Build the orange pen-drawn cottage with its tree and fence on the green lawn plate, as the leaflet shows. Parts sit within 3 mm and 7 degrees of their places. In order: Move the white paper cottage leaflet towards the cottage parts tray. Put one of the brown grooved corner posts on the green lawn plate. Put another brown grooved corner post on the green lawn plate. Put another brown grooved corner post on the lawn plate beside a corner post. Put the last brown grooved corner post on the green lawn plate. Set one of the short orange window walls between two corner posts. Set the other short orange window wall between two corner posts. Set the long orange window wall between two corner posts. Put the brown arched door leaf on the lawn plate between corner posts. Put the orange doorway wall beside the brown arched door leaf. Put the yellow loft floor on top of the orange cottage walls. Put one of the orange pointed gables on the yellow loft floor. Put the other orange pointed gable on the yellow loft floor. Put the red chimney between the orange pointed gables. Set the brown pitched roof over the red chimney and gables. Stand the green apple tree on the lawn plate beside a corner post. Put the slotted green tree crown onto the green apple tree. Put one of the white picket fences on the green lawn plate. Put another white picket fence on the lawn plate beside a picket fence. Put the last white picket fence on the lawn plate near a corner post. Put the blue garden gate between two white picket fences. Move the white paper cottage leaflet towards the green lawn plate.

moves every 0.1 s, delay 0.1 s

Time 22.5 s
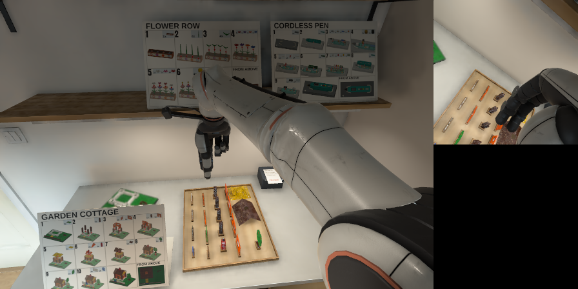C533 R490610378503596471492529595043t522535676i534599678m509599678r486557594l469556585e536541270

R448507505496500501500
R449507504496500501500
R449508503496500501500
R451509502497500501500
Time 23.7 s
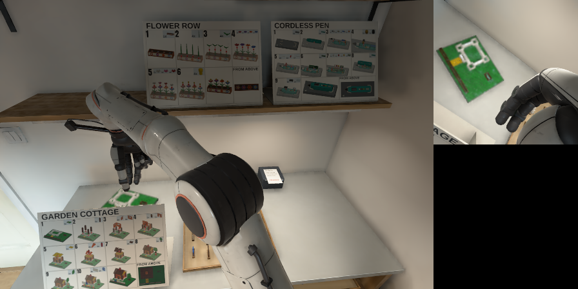C533 R423627376505590456492544589043t522535676i534599678m509599678r486557594l469556585e500560302

R460517491498500501500
R467514492498500501500
R475511494
R483506496499500502500
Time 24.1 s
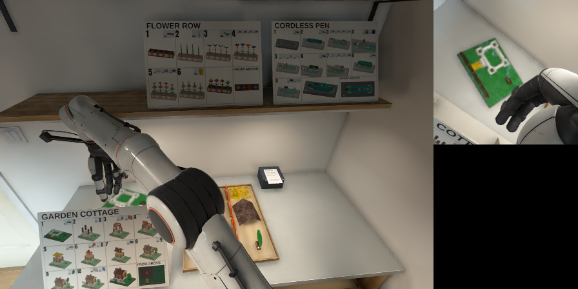C533 R409633373506588454492547588043t522535676i534599678m509599678r486557594l469556585e491568305

R490503497
R497500498
hold
R501499499
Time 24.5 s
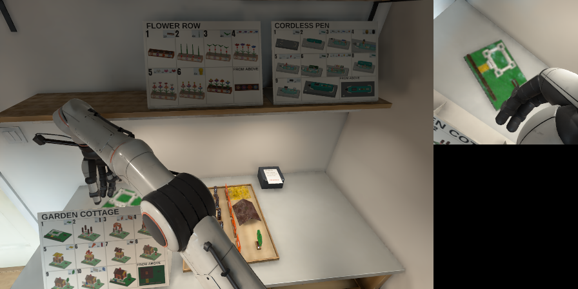C533 R404635372505588453492547588043t522535676i534599678m509599678r486557594l469556585e488572307

hold
hold
R502501497
R502505495
R502510491
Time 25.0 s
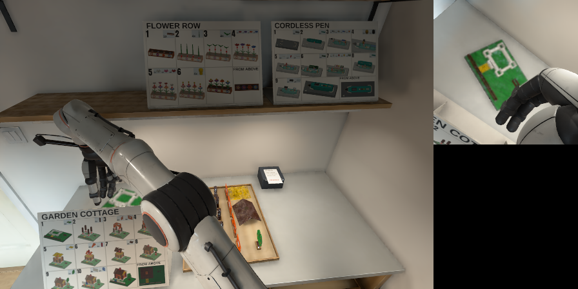C533 R404636372504588453492547588043t522535676i534599678m509599678r486557594l469556585e488572306

R503515487500501500500
R503517485
R503516487
R502512490
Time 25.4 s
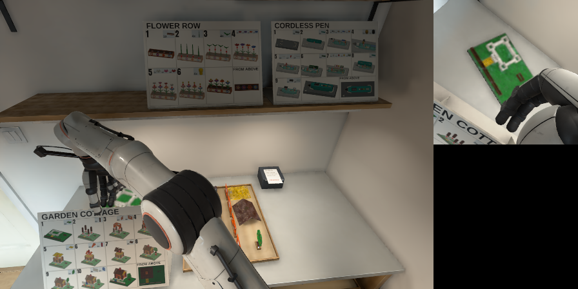C533 R405643366504588453492548588043t522535676i534599678m509599678r486557594l469556585e490568303

R502506494
R502502496
hold
hold
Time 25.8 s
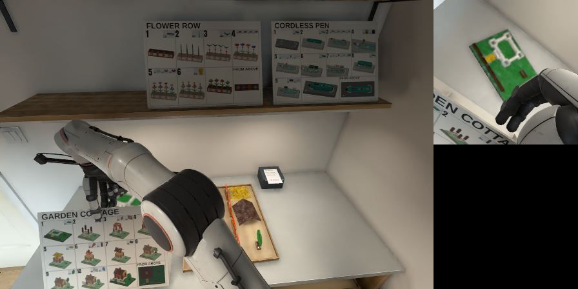C533 R405646364504588453492547588043t522535676i534599678m509599678r486557594l469556585e491566301

hold
R501499499
hold
R502498498
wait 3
Rt500502500i500498500m500497500
Rt500504500i500495500m500495500
Rt500504500m500495500
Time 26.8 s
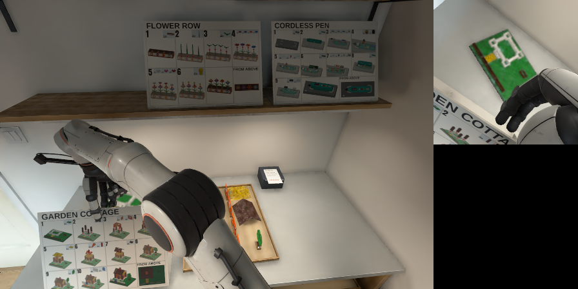C533 R405646364504588453492547588041t522536676i534598678m509598678r486557594l469556585e491566301

Rt500504500i500495500m500495500
Rt500503500i500495500m500495500
Rt499503500i500495500m500495500
Rt499504500i500495500m500495500
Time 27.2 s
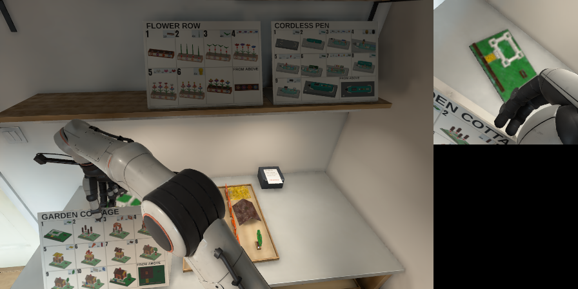C533 R405646364504588453492547588029t522540676i534591678m509591678r486557594l469556585e491566301

Rt500504500i500495500m500495500
Rt500504500i500495500m500495500
Rt500504500i500495500m500495500
Rt500504500i500495500m500495500
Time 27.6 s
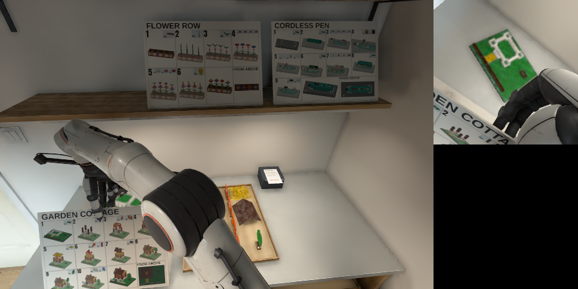C533 R405646364504588453492547588019t521545676i534585678m509585678r486557594l469556585e491566301

Rt500504500i500495500m500495500
Rt500504500i500495500m500495500
Rt500504500i500495500m500495500
Rt500504500i500494500m500495500
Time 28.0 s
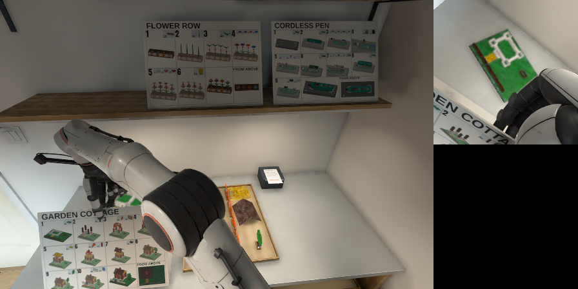C533 R405646364504588453492547588007t522550676i534578678m509578678r486557594l469556585e491566301

Rt500504500m500500499
Rt500504500
R501497496501501500500t500504499i499496499m500497499l501500499
R501495494503501500500t501514495i497491496m499491497r500500496l501500497
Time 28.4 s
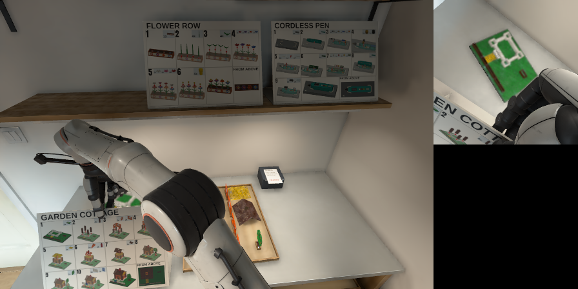C533 R405646364504588453493547588001t522554677i534575679m509577677r486557594l469556585e492565301

R502493488505500501500t502524490i496485494m499486494l501500496
R503490484506499501500t503528488i496485493m499486493r500500496
R503488480508500501500t503528489i496485494r500500496l501501496
R502488478509500501500m498487494r500500496
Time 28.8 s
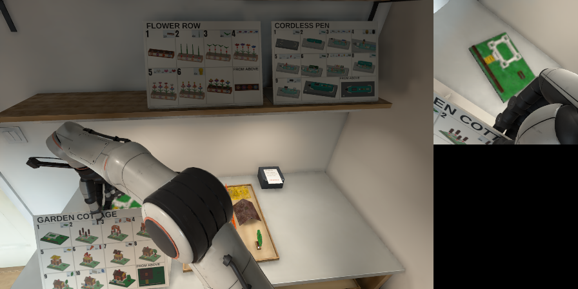C533 R406644360503591458492542591000t522555676i534573678m510574677r486557590l470556581e494560296

R503489476509500500500r499500496l501501497
R503490476509500500500r499501496l500501497
R503490476509500501500
R503490475509500501500r500501496l500501497
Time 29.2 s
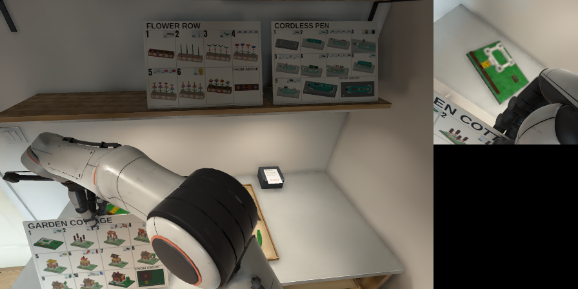C533 R406640350502596473492527596000t521555676i533573678m509574677r486557585l470558576e503551283

R503491478508500500500
R502492481506500500500r500501497l500501497
R502491487504500500500
R502490492502500500500r499502498
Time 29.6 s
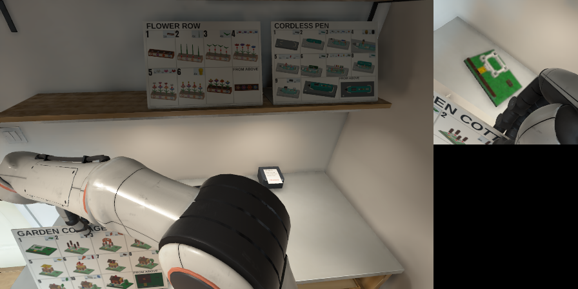C533 R407637342501599485492515598000t521555676i533573678m509574677r486558581l469559573e507547277

R501488496
R501488498
R501489500m498487493r500502499
R501492500
